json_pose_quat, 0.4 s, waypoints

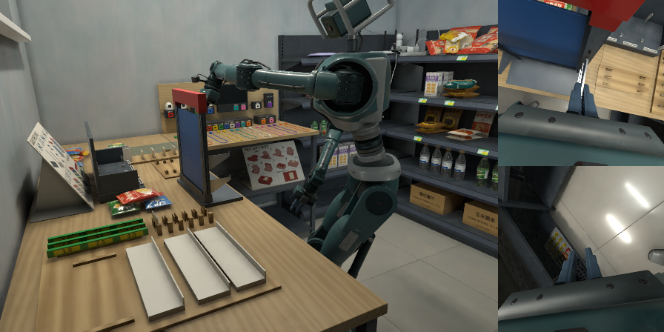R 260 -303 557, 52 -15 -84, -85 -15 -50, 17. L 607 -2 1056, 36 32 -88, 65 -76 -1, 2. Base. Camera 77 1333 1274, 23 -93 -28, -97 -23 -4
{"right": {"position": [0.260, -0.303, 0.557], "rotation": [0.123, -0.713, 0.641, -0.256], "gripper": 0.017}, "left": {"position": [0.607, -0.002, 1.056], "rotation": [0.090, -0.910, -0.334, -0.231], "gripper": 0.002}, "base": [0.000, 0.000, 0.000]}

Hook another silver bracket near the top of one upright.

{"left": {"position": [0.613, 0.000, 1.059], "rotation": [0.076, -0.911, -0.337, -0.226], "gripper": 0.000}}
